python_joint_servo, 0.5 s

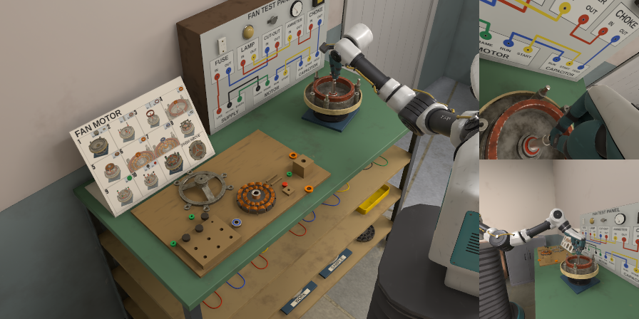R joints 42 48 66 19 -79 29, 507 -666 169, 0 0 -100, 64 -77 0, 0, tips 12 45 124, 16 53 125, 6 45 63, -10 43 56, -22 42 51. Torso joints 344. Base. Camera 122 766 1098, 36 -65 -67, -89 -45 -4
arm.servo_j([0.727, 0.830, 1.147, 0.332, -1.384, 0.512])
arm.gripper.move(0.000)
arm.move_thumb(0.012, 0.045, 0.124)
arm.move_index(0.016, 0.053, 0.125)
arm.move_middle(0.006, 0.045, 0.063)
arm.move_ring(-0.010, 0.043, 0.056)
arm.move_little(-0.022, 0.042, 0.051)
torso.move(0.344)
base.move(0.000, 0.000, 0.000)

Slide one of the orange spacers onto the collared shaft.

arm.servo_j([0.740, 0.833, 1.160, 0.329, -1.407, 0.508])
arm.gripper.move(0.003)
arm.move_thumb(0.015, 0.034, 0.124)
arm.move_index(0.015, 0.060, 0.125)
arm.move_middle(0.006, 0.044, 0.073)
arm.move_ring(-0.010, 0.041, 0.062)
arm.move_little(-0.021, 0.040, 0.057)
